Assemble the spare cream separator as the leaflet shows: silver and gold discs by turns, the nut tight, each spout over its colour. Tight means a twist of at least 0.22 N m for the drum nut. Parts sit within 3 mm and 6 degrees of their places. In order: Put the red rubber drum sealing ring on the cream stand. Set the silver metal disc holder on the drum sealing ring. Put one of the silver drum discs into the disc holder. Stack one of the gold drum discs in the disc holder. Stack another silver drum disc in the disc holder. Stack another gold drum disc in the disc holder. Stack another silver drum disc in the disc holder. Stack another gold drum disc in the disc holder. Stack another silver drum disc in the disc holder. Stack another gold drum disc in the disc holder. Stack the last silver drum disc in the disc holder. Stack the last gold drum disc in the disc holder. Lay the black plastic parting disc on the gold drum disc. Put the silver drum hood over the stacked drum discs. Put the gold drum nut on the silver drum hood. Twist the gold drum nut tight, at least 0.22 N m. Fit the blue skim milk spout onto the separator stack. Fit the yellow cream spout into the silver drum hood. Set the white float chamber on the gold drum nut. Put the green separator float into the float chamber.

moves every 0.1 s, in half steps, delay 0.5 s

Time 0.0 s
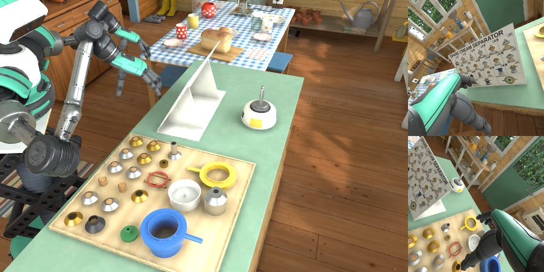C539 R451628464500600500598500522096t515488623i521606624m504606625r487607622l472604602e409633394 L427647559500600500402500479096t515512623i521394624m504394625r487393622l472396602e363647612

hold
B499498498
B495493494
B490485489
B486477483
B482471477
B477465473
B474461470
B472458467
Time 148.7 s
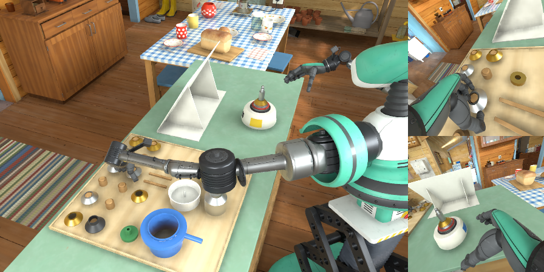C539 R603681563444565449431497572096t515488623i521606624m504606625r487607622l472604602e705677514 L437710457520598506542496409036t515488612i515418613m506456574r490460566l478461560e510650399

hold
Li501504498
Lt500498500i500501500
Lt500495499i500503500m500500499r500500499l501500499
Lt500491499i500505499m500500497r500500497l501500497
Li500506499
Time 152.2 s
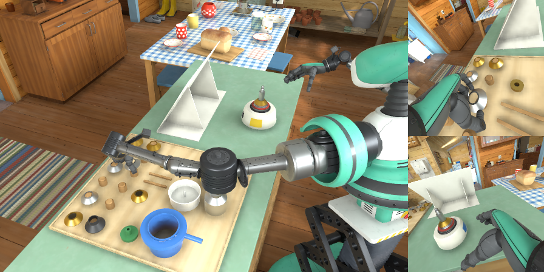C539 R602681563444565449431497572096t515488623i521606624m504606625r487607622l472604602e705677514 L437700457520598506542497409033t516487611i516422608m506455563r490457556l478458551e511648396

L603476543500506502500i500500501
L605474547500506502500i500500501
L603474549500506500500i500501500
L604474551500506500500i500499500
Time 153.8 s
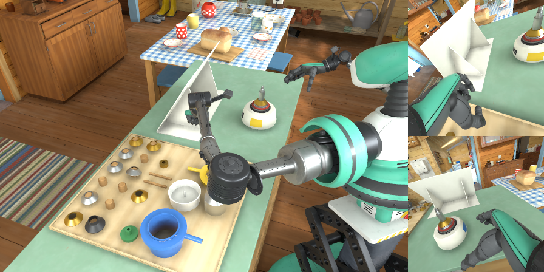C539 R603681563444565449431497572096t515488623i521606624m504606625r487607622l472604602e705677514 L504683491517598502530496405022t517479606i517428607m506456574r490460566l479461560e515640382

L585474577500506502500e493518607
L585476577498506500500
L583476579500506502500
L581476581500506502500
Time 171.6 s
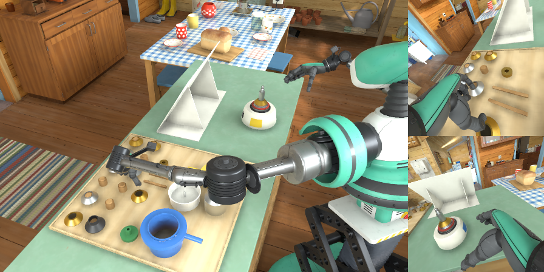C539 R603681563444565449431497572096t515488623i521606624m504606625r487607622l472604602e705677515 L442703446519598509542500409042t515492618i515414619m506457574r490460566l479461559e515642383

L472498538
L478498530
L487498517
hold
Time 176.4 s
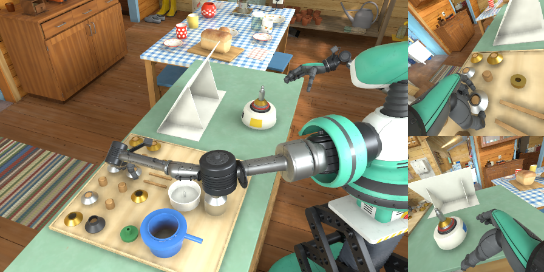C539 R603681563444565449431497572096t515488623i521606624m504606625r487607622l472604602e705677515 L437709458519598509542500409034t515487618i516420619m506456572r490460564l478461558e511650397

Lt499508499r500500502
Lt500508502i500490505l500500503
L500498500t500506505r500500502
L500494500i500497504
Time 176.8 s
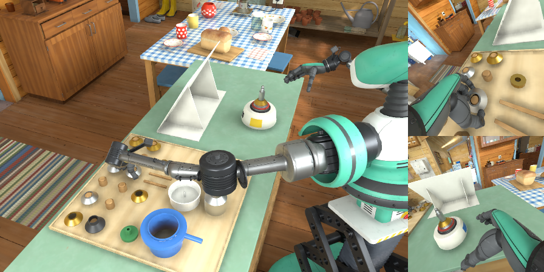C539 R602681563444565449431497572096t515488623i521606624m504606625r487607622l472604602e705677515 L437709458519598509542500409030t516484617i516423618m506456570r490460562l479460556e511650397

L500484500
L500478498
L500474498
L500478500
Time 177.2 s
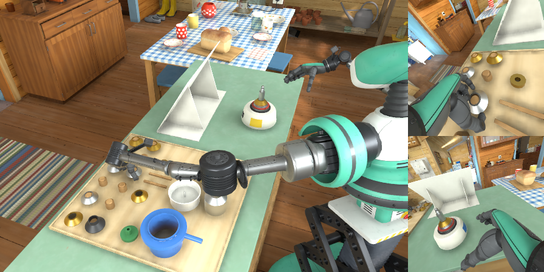C539 R602681563444565449431497572096t515488623i521606624m504606625r487607622l472604602e705677515 L437709458519598509542500409043t515492618i515413620m506457574r490460564l479461559e511650396

L500486500
hold
hold
Li500500499
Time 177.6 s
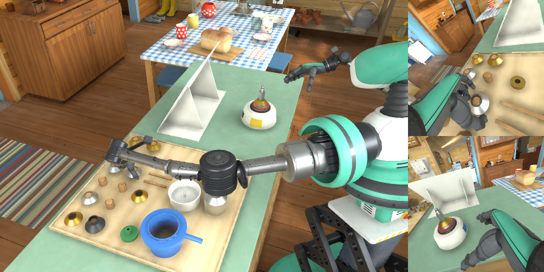C539 R602681563444565449431497572096t515488623i521606624m504606625r487607622l472604602e705677515 L437706458519598509542500409045t515495621i515412622m506456574r490460566l479461559e511649396

Lt500496495i500505493
Lt500494491
Li500504492
Lt500497498i500501500
Lt501496500i501505498m500500498r500500499l500500499
Lt500498499i500501500m500500499r500499500l501500500
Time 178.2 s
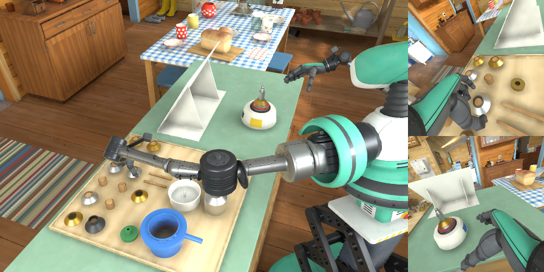C539 R602681563444565449431497572096t515488623i521606624m504606625r487607622l472604602e705677515 L437703457519598509542500409045t515495621i515412622m506456574r490460566l479461559e511649396

Lt500496497i500504498m500500499r500500499l500500499
Lt500494498i500505499m500500497r500500497l500500497
Li501505499r500500497l501500497
Lt500504500i500496499m500500502r500500502l500500502
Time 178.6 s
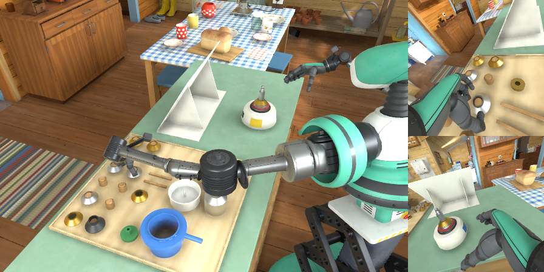C539 R602681563444565449431497572096t515488623i521606624m504606625r487607622l472604602e705677515 L437703457519598509542500409037t515489613i515418614m506456574r490460566l479461559e511649396

Li500493500r500500502l500500502
Lt500509504i499492504r500500502
Lr500500501l500500501
Li500498503
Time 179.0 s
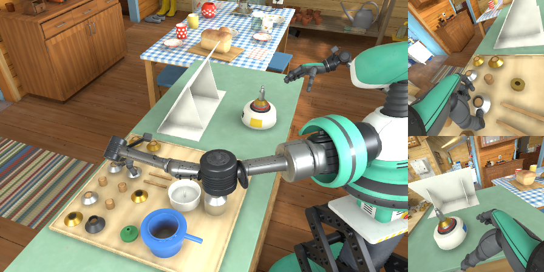C539 R603681563444565449431497572096t515488623i521606624m504606625r487607622l472604602e705677515 L437703458519598509542500409028t515483612i515424613m506456572r490460563l479461557e511649396

hold
L500504500t500500501
L500514500
L500520498
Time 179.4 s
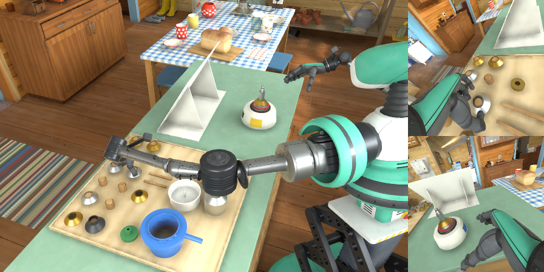C539 R603681563444565449431497572096t515488623i521606624m504606625r487607622l472604602e705677515 L437703458519598509542500409038t515489614i515416615m506456574r490460565l479461559e511649396

L498520498
L498514498
hold
hold
L500500500
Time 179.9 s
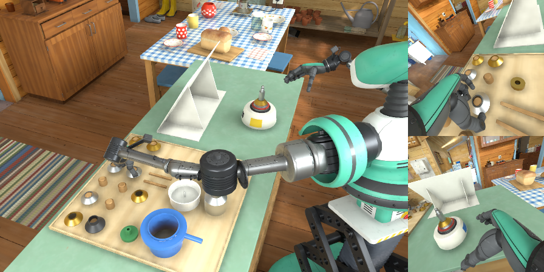C539 R603681563444565449431497572096t515488623i521606624m504606625r487607622l472604602e705677515 L437705458519598509542500409040t515491616i515416617m506456574r490460566l478461560e511649396

L500504502
L500508504
L500508502
L500508500
L500506498
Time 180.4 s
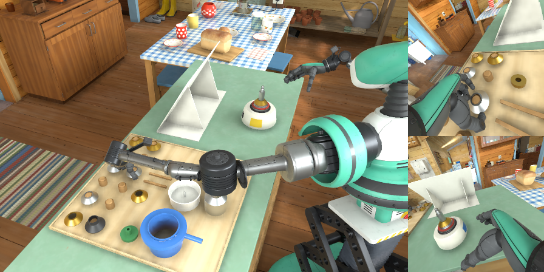C539 R603681563444565449431497572096t515488623i521606624m504606625r487607622l472604602e705677515 L436708457519598509542500409040t515491616i515416617m506456574r490460566l478461560e510650397

L500504500
hold
L500502500
hold
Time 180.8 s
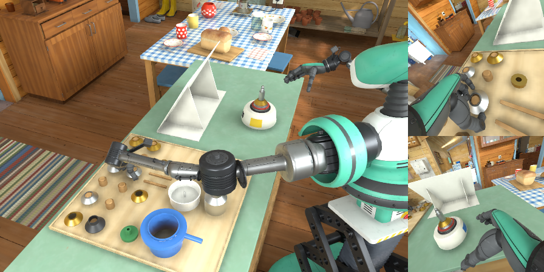C539 R602681563444565449431497572096t515488623i521606624m504606625r487607622l472604602e705677515 L436709458519598509542500409040t515491616i515416617m506456574r490460566l478461560e510650397

hold
Lt499499499
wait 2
Li501506492
Li501511491
Lt500498500i500503499
Lt500495500i499498506m500500499r500500499l501500499
Lt501491499i500499506m500500497r500500497l501500497
Lt501490499i501504502
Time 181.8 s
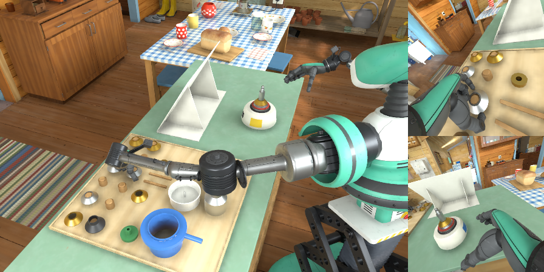C539 R603681563444565449431497572096t515488623i521606624m504606625r487607622l472604602e705677515 L436710458519598509542500409040t515491616i515416617m506456574r490460566l478461560e510651398

Lt500491498i501505498m500500497r500500497l501500497
Li500505498m500500497r500500497l501500497
Lm500500497r500500497
Li500502499m500500497r500500497l500500498
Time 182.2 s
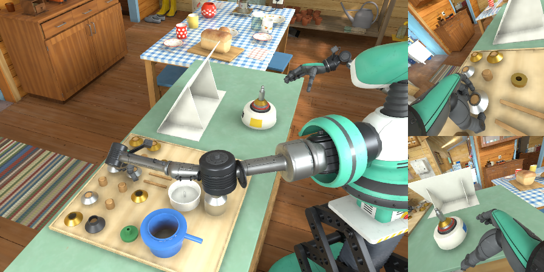C539 R603681563444565449431497572096t515488623i521606624m504606625r487607622l472604602e705677515 L436710458519598509542500409037t515491616i515421614m506456573r490460566l479461560e510651398

Lm500500497r500500497l500500498
Lt500497500m500500499r500500499l500500499
Lt501500500i500499500m500500502r500500502l500500501
Lt501501501i500499502m500500502r500500502
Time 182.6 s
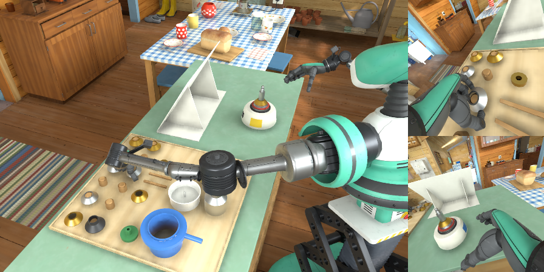C539 R603681563444565449431497572096t515488623i521606624m504606625r487607622l472604602e705677515 L436710458519598509542500409032t516487615i516423615m506456569r490460562l479461556e510651397

Lm500500502
Lt500500501
L500498500
L500496500
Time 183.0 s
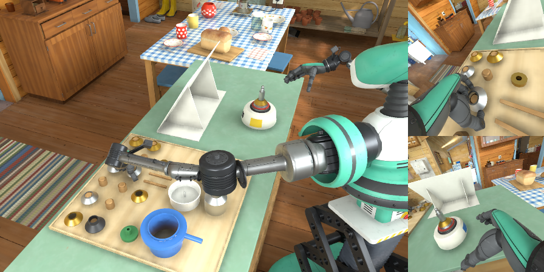C539 R603681563444565449431497572096t515488623i521606624m504606625r487607622l472604602e705677515 L436710458519598509542500409032t515487615i516425614m506456565r491460559l479461553e510651398

Lt500498500m500500501
hold
hold
L500498500
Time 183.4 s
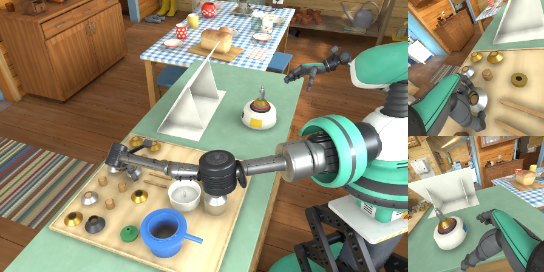C539 R603681563444565449431497572096t515488623i521606624m504606625r487607622l472604602e705677515 L436710458519598509542500409034t516489616i516423616m506456567r491460561l479461555e510651398

hold
hold
Lt500498500
hold
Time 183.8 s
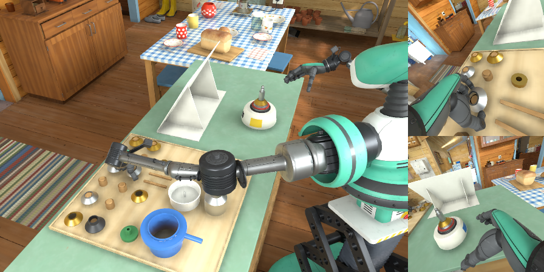C539 R603681563444565449431497572096t515488623i521606624m504606625r487607622l472604602e705677515 L436710458519598509542500409033t516488616i516423616m506456568r491460561l479461555e510651398

Lt500500504i500498504m500500499
hold
hold
Lt500501501
Lt498501500
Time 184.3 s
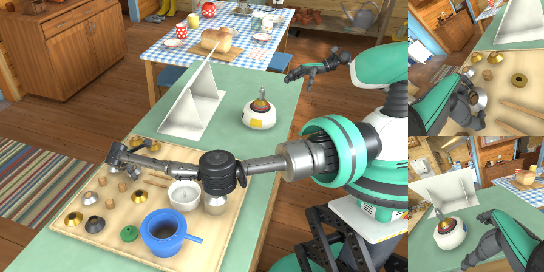C539 R603681563444565449431497572096t515488623i521606624m504606625r487607622l472604602e705677515 L436710458519598509542500409033t516488616i516423616m506456568r491460561l479461555e510651398

Lt499502500m500500501
Lt500502500
Lt502502500
Lt503502500
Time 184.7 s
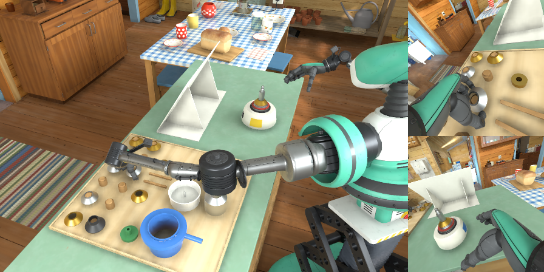C539 R603681563444565449431497572096t515488623i521606624m504606625r487607622l472604602e705677515 L436709458519598509542500409034t516488620i516421620m506456567r491460561l479461555e510651398

Lt499502500
Lt497503502i499497504
Lt496507505i500494506m500501503r500500502l500500502
L500498498t497506505i500489505m500501505l500501502
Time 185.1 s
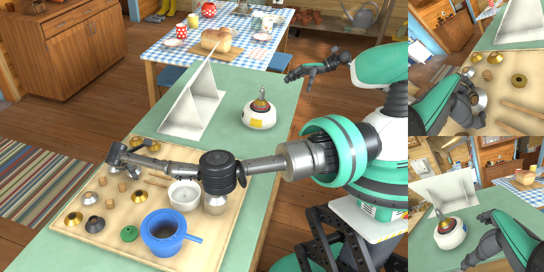C539 R603681563444565449431497572096t515488623i521606624m504606625r487607622l472604602e705677515 L436709458519598509542500409035t515489620i516421620m506456568r491460561l479461555e510651398

Lt502504502i500485502l500500502
L500502502t501503501i499485500m500500503r499500502l500500502
L500502502t502503500i499489499m500500502
Lt500502500i499493499r500500502l500500502
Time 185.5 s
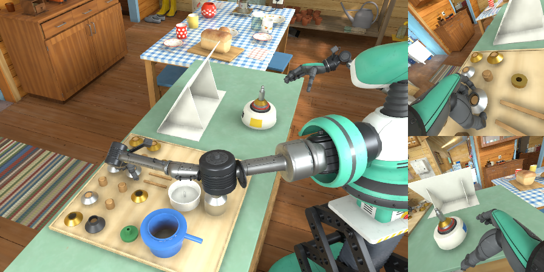C539 R603681563444565449431497572096t515488623i521606624m504606625r487607622l472604602e705677515 L436709458519598509542500409038t515492621i515421622m506456568r491460561l479461555e510651398

L500500500i500499500r500499502
Lt500492500i500510501m500500499r500499500l501500500
Lt501484500i501519502m500500497r500499498l501499498
Lt501479500i501523501r500500497
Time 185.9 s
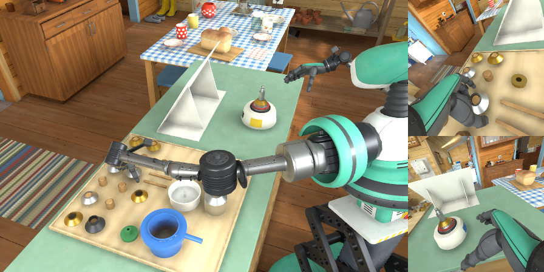C539 R603681563444565449431497572096t515488623i521606624m504606625r487607622l472604602e705677515 L436709458519598509542500409052t515498625i515405626m506457573r490461563l479461557e510650397

Lt500488500i501515500m500500497r500500497l501500497
Lt499514499i500490498m500500502r500500502l500500502
Lt498519499i499482498r500500502l500500502
Li499480498m500500504l500500502
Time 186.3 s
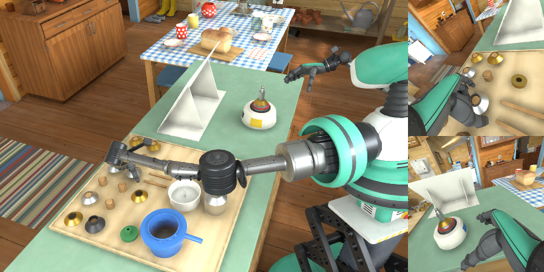C539 R603681563444565449431497572096t515488623i521606624m504606625r487607622l472604602e705677515 L436709458519598509542500409049t515495625i515407626m506457573r490460565l479461559e510650398

Lt500505499i500489498r500500502l500500502
Lt501502500i500491498m500500501
L500496500t501504500i500496500
Li500500501
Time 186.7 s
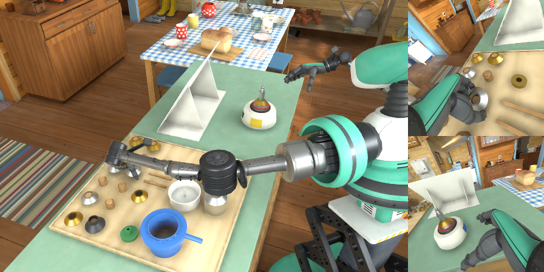C539 R603681563444565449431497572096t515488623i521606624m504606625r487607622l472604602e705677515 L436708458519598509542500409039t515490625i515416626m506457572r490460563l479461557e510650397

L500494500t500503500i500503502
L500494500
L500492498
L502490500
